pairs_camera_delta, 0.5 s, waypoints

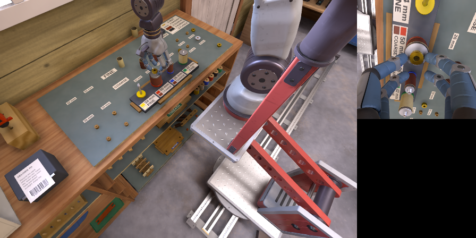R -91 -219 706, -1 50 87, -87 -44 24, 28, tips 19 -22 147, 18 22 147, -18 22 146, -18 -22 146. Base. Camera 1444, 1 -49 -87

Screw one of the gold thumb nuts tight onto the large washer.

position x=-20 y=+0 z=-1 rotation rx=+0.4 ry=-32.5 rz=-57.3 grip=+1 thumb thumb_x=+0 thumb_y=+0 thumb_z=-1 index index_x=+0 index_y=+0 index_z=+0 middle middle_x=+0 middle_y=+0 middle_z=+0 ring ring_x=+0 ring_y=+1 ring_z=-1 | base forward=+0 left=+0 turn_left=+0.0
